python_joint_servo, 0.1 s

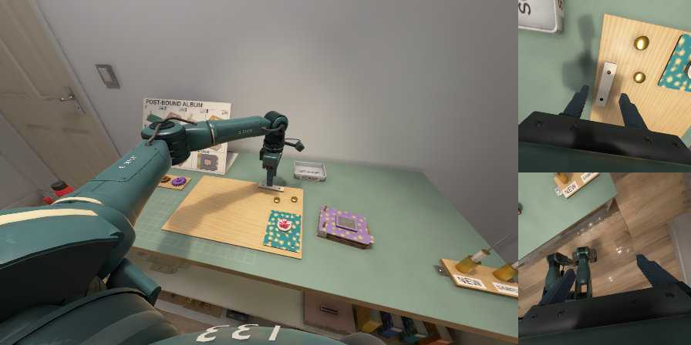R joints 15 126 0 120 129 -86 24, 304 -373 251, 0 0 -100, 0 -100 0, 110. L joints 89 36 -91 68 -90 88 -45, 575 249 57, -1 0 -100, -97 -22 1, 55. Torso joints 309. Base. Head 29 36. Camera 106 42 453, 71 39 -59, 49 -87 0
right.servo_j([0.258, 2.202, 0.000, 2.093, 2.243, -1.507, 0.415])
right.gripper.move(0.110)
left.servo_j([1.545, 0.620, -1.589, 1.188, -1.573, 1.542, -0.777])
left.gripper.move(0.055)
torso.move(0.309)
base.move(0.000, 0.000, 0.000)
head.move(0.507, 0.629)

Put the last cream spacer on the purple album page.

left.servo_j([1.525, 0.620, -1.594, 1.191, -1.582, 1.521, -0.783])
left.gripper.move(0.040)
